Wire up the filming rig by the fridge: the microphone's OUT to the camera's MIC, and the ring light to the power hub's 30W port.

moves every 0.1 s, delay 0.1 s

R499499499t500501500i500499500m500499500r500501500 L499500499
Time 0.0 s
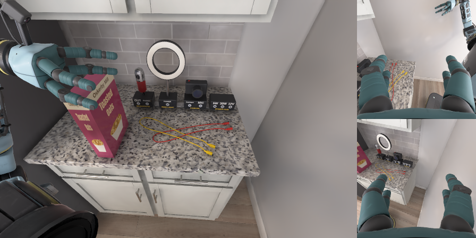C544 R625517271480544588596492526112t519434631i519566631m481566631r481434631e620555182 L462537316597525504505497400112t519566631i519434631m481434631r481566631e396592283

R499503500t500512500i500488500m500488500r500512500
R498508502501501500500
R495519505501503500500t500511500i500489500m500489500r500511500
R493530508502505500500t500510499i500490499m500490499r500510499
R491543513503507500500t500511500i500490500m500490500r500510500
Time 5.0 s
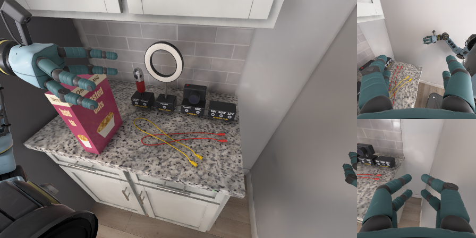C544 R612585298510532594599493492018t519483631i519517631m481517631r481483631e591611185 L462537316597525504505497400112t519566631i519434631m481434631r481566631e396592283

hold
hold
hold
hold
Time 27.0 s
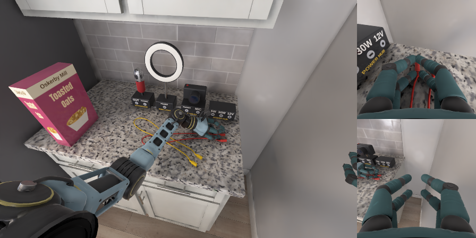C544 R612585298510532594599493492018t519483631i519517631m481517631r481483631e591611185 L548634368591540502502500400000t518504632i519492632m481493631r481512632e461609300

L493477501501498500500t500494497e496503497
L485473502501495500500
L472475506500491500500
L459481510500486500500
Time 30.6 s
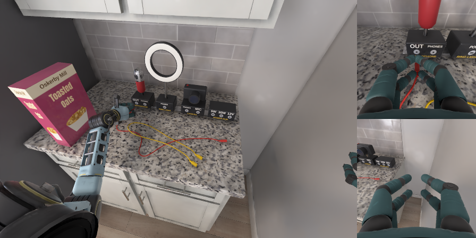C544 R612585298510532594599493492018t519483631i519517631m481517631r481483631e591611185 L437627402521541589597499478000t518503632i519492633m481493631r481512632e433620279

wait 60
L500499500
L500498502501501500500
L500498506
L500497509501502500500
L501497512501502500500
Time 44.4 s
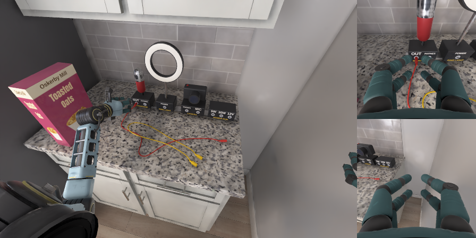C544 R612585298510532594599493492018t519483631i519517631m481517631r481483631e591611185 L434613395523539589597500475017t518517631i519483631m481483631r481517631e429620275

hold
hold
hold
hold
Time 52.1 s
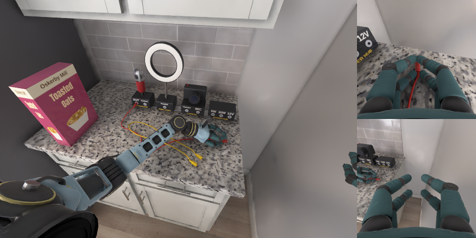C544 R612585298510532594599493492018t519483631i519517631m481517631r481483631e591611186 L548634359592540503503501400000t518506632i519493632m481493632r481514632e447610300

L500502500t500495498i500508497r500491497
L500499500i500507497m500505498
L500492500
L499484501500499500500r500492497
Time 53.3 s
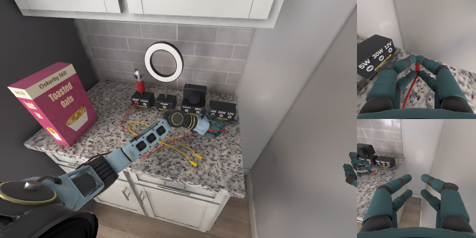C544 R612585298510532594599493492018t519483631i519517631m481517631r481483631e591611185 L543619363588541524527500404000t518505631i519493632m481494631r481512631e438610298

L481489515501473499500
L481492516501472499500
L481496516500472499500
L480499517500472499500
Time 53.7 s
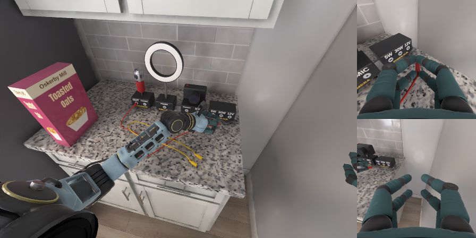C544 R612585298510532594599493492018t519483631i519517631m481517631r481483631e591611185 L537616368578541548552501415000t518505631i519493632m481494631r481512631e439614293

L480502517500472500500
L481505517500471500500
L481508516500471500500
L481511516500471500500
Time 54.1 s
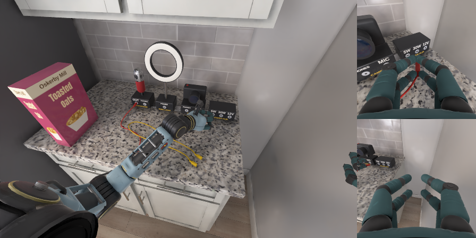C544 R612585298510532594599493492018t519483631i519517631m481517631r481483631e591611185 L532617373564540566572500430000t518505631i519493632m481494631r481512631e444618287

L481515516500472500500e536508476
L482517516500472500500e536505478
L483518515500474500500
L485517514500477500500
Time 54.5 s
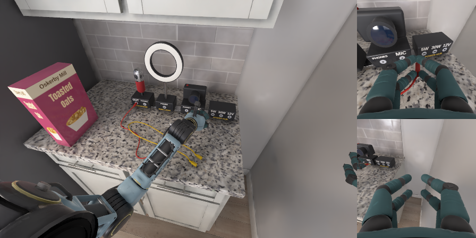C544 R612585298510532594599493492018t519483631i519517631m481517631r481483631e591611185 L526620379542540581589500454000t518505631i519493632m481494631r481512631e454621280

L489515510500482500500
L492512507500487501500
L495507503500492501500
hold
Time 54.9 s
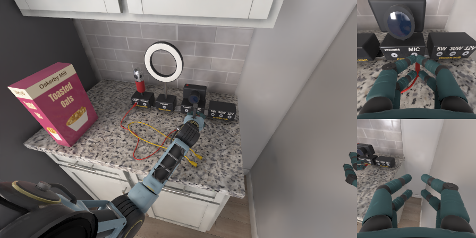C544 R612585298510532594599493492018t519483631i519517631m481517631r481483631e591611185 L521625384523540589597500475000t518505631i519493632m481494631r481512631e463621275

L498501500
hold
hold
hold
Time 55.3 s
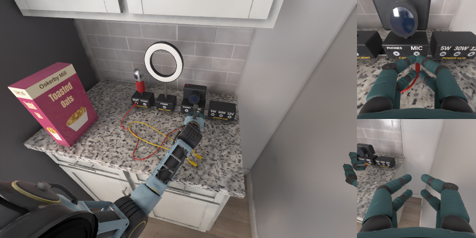C544 R612585298510532594599493492018t519483631i519517631m481517631r481483631e591611185 L521626384521540589597500477000t518505631i519493632m481494631r481512631e464621275

L499500501
L499499503500499500500
L499499506
L500499508
L500499510501499499500
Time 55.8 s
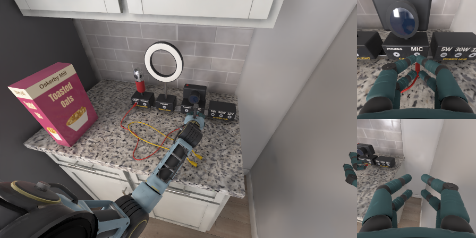C544 R612585298510532594599493492018t519483631i519517631m481517631r481483631e591611185 L521626385520540589598500478000t518505631i519493632m481494631r481512631e465620276

L500499510
L500499510
L500499508
L500499506
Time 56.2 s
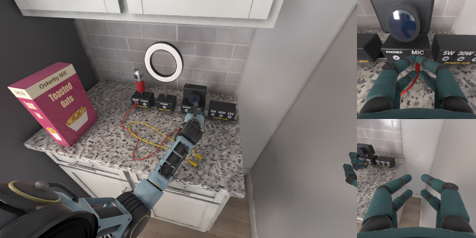C544 R612585298510532594599493492018t519483631i519517631m481517631r481483631e591611185 L522626389520539590598500479000t518505631i519493632m481494631r481512631e466619278

L500499505
hold
L499500502
hold
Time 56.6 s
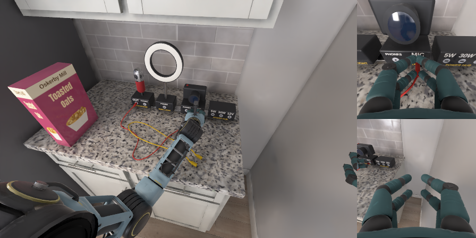C544 R612585298510532594599493492018t519483631i519517631m481517631r481483631e591611185 L522626390520539590598500479000t518505631i519493632m481494631r481512631e467619279

hold
hold
L499499502
L500499503
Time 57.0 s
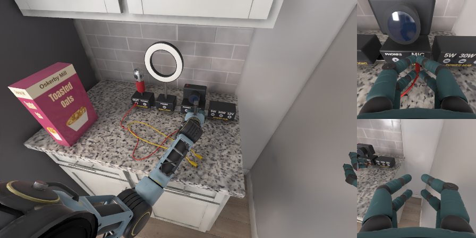C544 R612585298510532594599493492018t519483631i519517631m481517631r481483631e591611185 L522626390520539590598500479000t518505631i519493632m481494631r481512631e467619280

L500499504
L500499505
L500499507500500500500
L500500508
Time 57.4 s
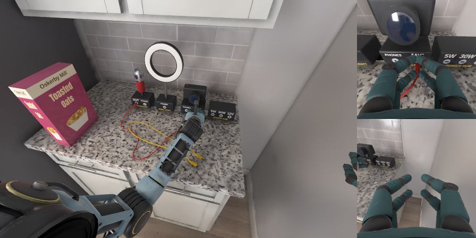C544 R612585298510532594599493492018t519483631i519517631m481517631r481483631e591611186 L522626391520540590598500479000t518505631i519493632m481494631r481512631e467618281

L501501508
L500501507
L501501509
L501501510
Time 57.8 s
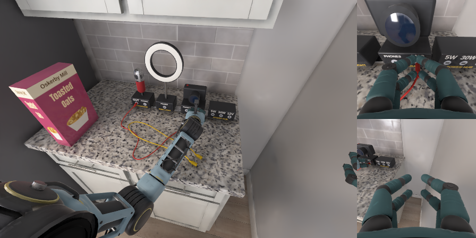C543 R612585298510532594599493492018t519483631i519517631m481517631r481483631e591611186 L523626393520540589598500479000t518505631i519493632m481494631r481512631e468618283

L501501511
L501501512
L501502511t500496498
Lt500497498i500506497
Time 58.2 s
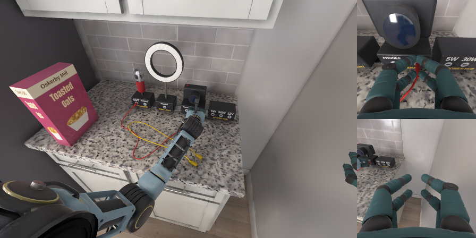C543 R612585298510532594599493492018t519483631i519517631m481517631r481483631e591611186 L523626394520540589598500479000t518505631i519493632m481494631r481512630e469617284

hold
hold
Lr500494499
L501502509i500505498
Lt500497499
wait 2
L500502508
L500501506
L499501504t500498499i500504498
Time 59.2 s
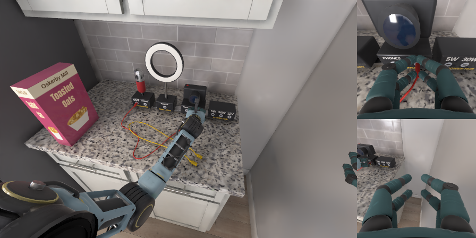C543 R612585298510532594599493492018t519483631i519517631m481517631r481483631e591612187 L523626395520541589598500478000t518506631i519493631m481494630r481512630e469617285

L499500501
L499500500
L499500499
L499500499
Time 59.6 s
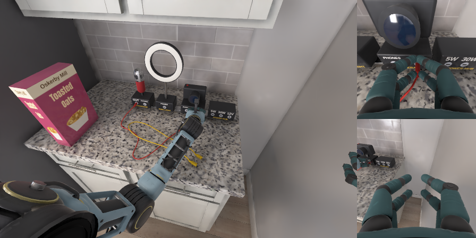C544 R612585298510532594599493492018t519483631i519517631m481517631r481483631e591611186 L523626393520540589598500479000t518506631i519493631m481493631r481512631e468617283

L499500499
Lt500501499i500500499m500502499r500497499
Lt500507500i500493500m500495500r500501500
Lt500511500i500489500m500490500r500505500
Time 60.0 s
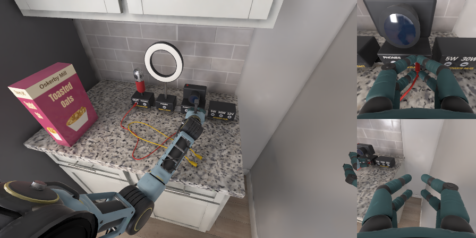C544 R612585298510532594599493492018t519483631i519517631m481517631r481483631e591611185 L523626393520540590598500479000t518507631i519493631m481493631r481512631e468617282

Lm500490500r500505500
Lr500505500
Lm500497500r500502500
hold
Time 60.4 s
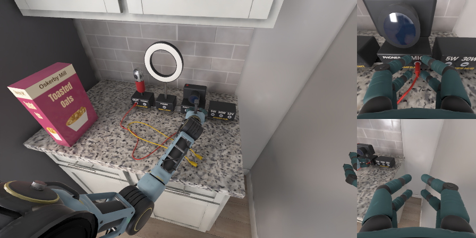C544 R612585298510532594599493492018t519483631i519517631m481517631r481483631e591611185 L523626392520540590598500479018t518517631i519483631m481483631r481517631e468617281

Li500501500
L498497498i500501500
L498494495
L496489489e495503496
L495483482
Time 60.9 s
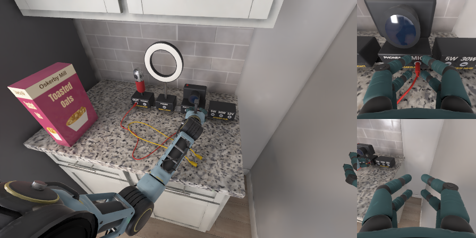C544 R612585298510532594599493492018t519483631i519517631m481517631r481483631e591611185 L522625392520540590598500479018t518518631i519483631m481483631r481517631e468618281

L492477472
L490472463
L489471458
L489472457e492509475
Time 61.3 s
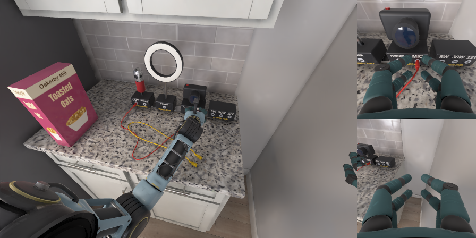C544 R612585298510532594599493492018t519483631i519517631m481517631r481483631e591611185 L520617382520539590598500478018t518518631i519483631m481483631r481517631e465621275

L490477464
L492483473
L495490483
hold
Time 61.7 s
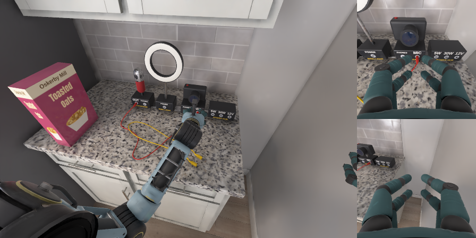C544 R612585298510532594599493492018t519483631i519517631m481517631r481483631e591611185 L518612373520539590598500478018t518518631i519483631m481483631r481517631e463622270

hold
hold
hold
Rt500494500i500506500m500506500r500494500 L499501500500502500500
L500502500499504501500
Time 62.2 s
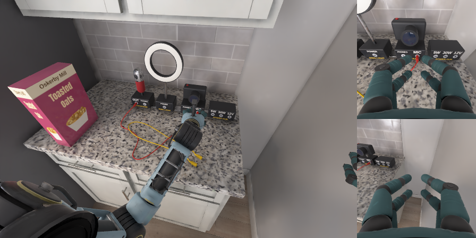C544 R612585298510532594599493492020t519482631i519518631m481518631r481482631e591611185 L518611372520540590598500478018t518518631i519483631m481483631r481517631e463622269

L502505500498509501500
L503506500497513502500
L504508500496518502500
L504508499496521503500
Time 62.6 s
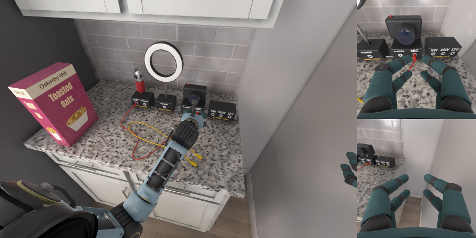C544 R612585298510532594599493492029t519477631i519522631m481522631r481478631e591611185 L519613372527542587595501470018t518518631i519483631m481483631r481517631e461623270

L504507498496524503500
L504505496496525503500e465496523
L503502493497525502500e463494524
L501499491497526501500e463492523
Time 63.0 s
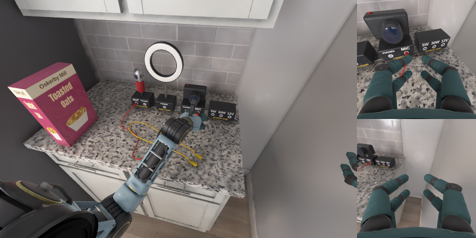C544 R612585298510532594599493492029t519477631i519523631m481523631r481477631e591611185 L521615371545546576585502448018t518518631i519483631m481483631r481517631e453623275

L499495489498526501500e464490522
L498492487498526500500
L496489485499526500500
L495486483499526499500
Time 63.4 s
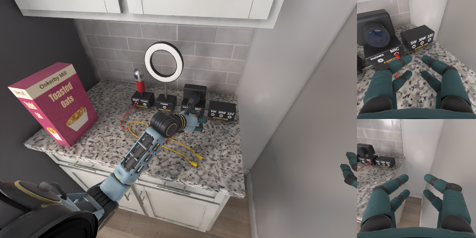C544 R612585298510532594599493492029t519477631i519523631m481523631r481477631e591611185 L522614368563549561569502428018t518518631i519483631m481483631r481517631e442620282

L494482482500526498500
L492478480500526497500
L491474478501526496500
L489471477501525495500
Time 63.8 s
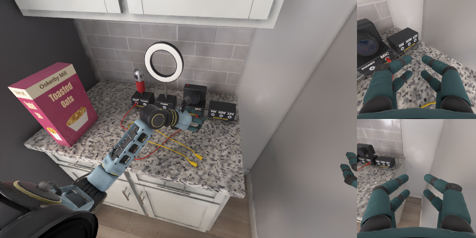C544 R612585298510532594599493492029t519477631i519523631m481523631r481477631e591611185 L521609362577548542547501412018t518518631i519483631m481483631r481517631e433616287

L489470477501524494500
L489471479501521494500
L491476483501517495500
L493482487501512497500
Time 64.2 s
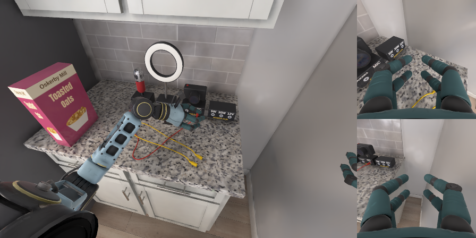C544 R612585298510532594599493492029t519477631i519523631m481523631r481477631e591611185 L518600355588543523525500403018t518518631i519483631m481483631r481517631e427613290

L496489492500507498500
L498494495
hold
hold
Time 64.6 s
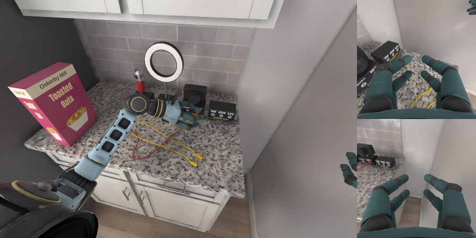C544 R612585298510532594599493492029t519477631i519523631m481523631r481477631e591611185 L517597352590540516517500402018t518518631i519483631m481483631r481517631e426612291

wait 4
R498499499
L500500499
hold
hold
hold
R499499500
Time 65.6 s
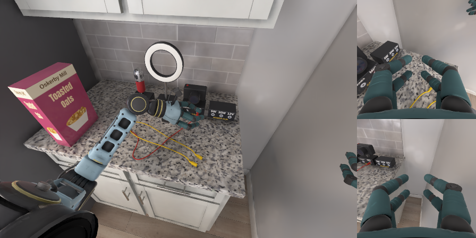C544 R611585298510532594599493492029t519477631i519523631m481523631r481477631e591611185 L517597352590540516517500401018t518518631i519483631m481483631r481517631e426612291

R495499502502499504500
R488497506505496511500e499502503
R478495511509493520500e497504505
R467490516512490531500e497505508
R459484520516488542500e495507511
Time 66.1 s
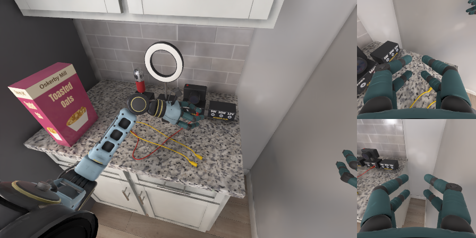C544 R607584300502528596600505496029t519477631i519523631m481523631r481477631e590612186 L517597352590540516517500401018t518518631i519483631m481483631r481517631e426612291

R453475521518485554500e493509514
R452467521520483565500e491510517
R456459520520481577500e490511520
R465454519519479587500e488511522
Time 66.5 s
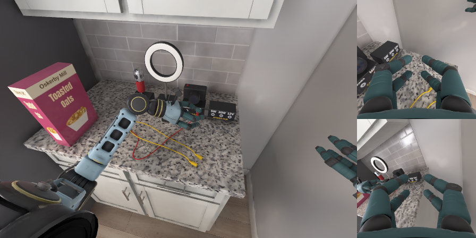C544 R593577307478504598581556516029t519477631i519523631m481523631r481477631e588615191 L517597352590541516517500401018t518518631i519483631m481483631r481517631e426612291

R479454518516477597500e487512525
R494460520512475606500e485512528
R508473526506473613500e484512530
R517493534500471618500e482511532
